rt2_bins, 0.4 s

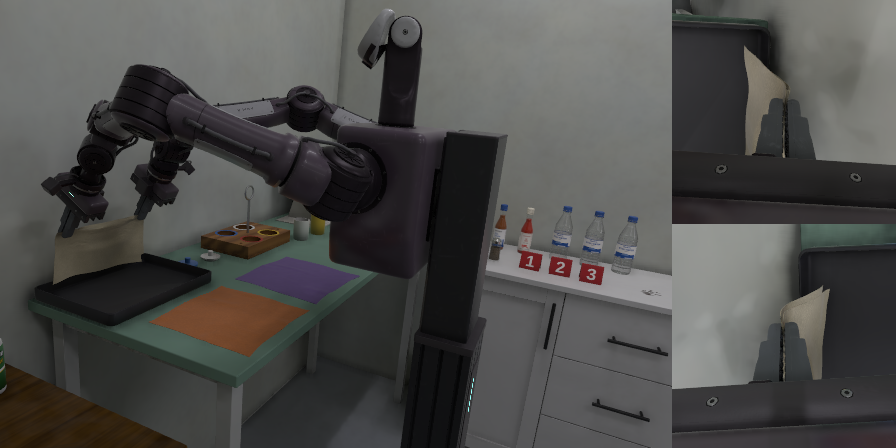R 696 38 157, 50 0 -87, -87 -1 -50, 2. L 694 249 158, 50 0 -87, 87 1 50, 2. Base. Camera -256 950 489, 39 -88 -25, -90 -43 8

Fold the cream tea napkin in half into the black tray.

0 127 128 126 128 128 128 255 128 128 125 128 128 128 255 128 128 128
